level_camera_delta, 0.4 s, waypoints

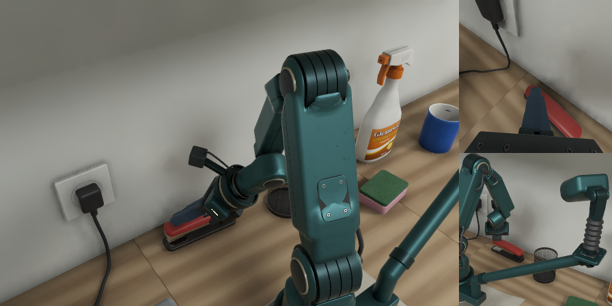R -87 576 526, -65 72 25, 35 0 94, 0. Camera 641, 0 63 78, 100 -1 0

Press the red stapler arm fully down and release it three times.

R496512498500500500500
